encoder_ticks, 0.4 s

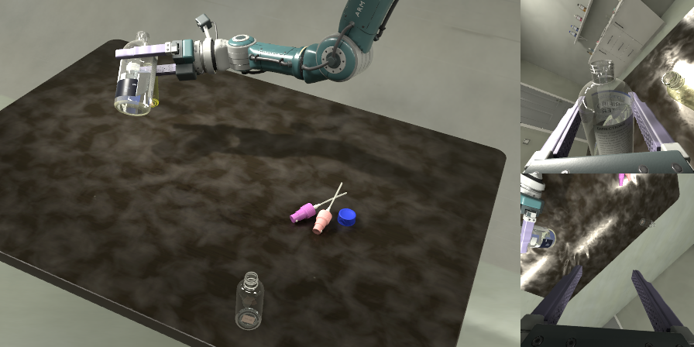R joints 91 -2 -62 71 -99 91 -109, 382 106 388, 15 42 -90, -3 91 42, 80. L joints 9 1 -56 75 99 32 40, 407 -67 138, 92 -36 -17, -34 -49 -81, 67. Torso joints 609. Camera 570 1047 749, -30 -73 -62, -94 34 6
3083,2026,1348,2853,917,3080,804,80,2147,2064,1412,2902,3175,2415,2506,67,609

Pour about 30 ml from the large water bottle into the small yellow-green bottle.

3083,2026,1348,2853,917,3080,804,80,2147,2061,1412,2898,3177,2416,2494,64,609
